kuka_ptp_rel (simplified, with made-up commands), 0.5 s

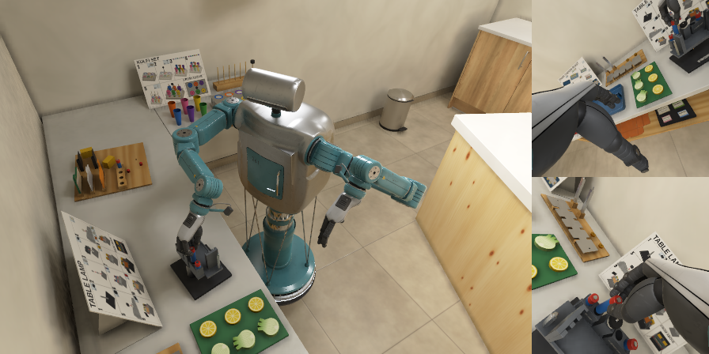R joints 100 -4 -87 67 54 -80 72, 601 81 200, 4 0 -100, 100 2 4, 10, tips 15 32 125, 24 57 126, 7 58 126. L joints 133 110 -82 136 95 -94 27, 309 420 302, 0 0 -100, -100 0 0, 96, tips 15 12 123, 21 -106 124, 4 -106 125. Torso joints 284. Base. Camera 992 698 1129, -59 -47 -66, -65 76 3

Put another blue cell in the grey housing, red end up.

R: PTP_REL {A1 -1.16, A2 -0.87, A3 0.03, A4 -2.56, A5 0.74, A6 0.57, A7 -1.65}
R: GRIP(0.0)
